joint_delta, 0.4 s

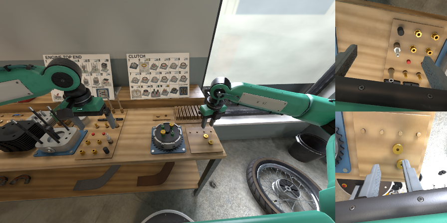R joints 91 53 -88 117 -88 93 50, 511 -234 107, 0 0 -100, 23 -97 0, 36. L joints 115 58 -98 124 107 -93 65, 452 249 201, 1 0 -100, 2 100 0, 110. Torso joints 538. Base. Camera 139 -6 530, 76 -5 -65, -7 -100 0

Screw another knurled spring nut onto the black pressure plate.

R452520465499438450111500 B500500500
